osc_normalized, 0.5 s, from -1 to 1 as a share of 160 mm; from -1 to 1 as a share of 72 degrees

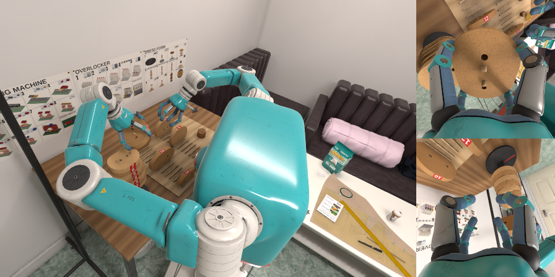R 390 -253 324, 42 48 -77, 6 83 55, 51, tips 0 -32 123, 32 0 123, 0 33 123, -32 0 123. L 435 -85 353, -29 -40 -87, 7 -92 39, 115, tips 0 66 123, 66 0 124, 0 -63 124, -60 0 124. Base. Camera 58 477 917, 13 -75 -65, -95 -28 13

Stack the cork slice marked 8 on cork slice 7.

[0.029, -0.425, -0.322, -0.066, 0.168, -0.215, 0.19, 0.000, 0.000, 0.000, 0.000, 0.000, 0.000, 0.000, 0.000, 0.000, 0.000, 0.000, 0.000, 0.044, 0.118, -0.023, 0.051, -0.117, -0.257, -0.60, 0.000, 0.000, 0.000, 0.000, 0.006, 0.000, 0.000, 0.000, 0.000, 0.000, 0.006, 0.000, 0.000, 0.000, 0.000]
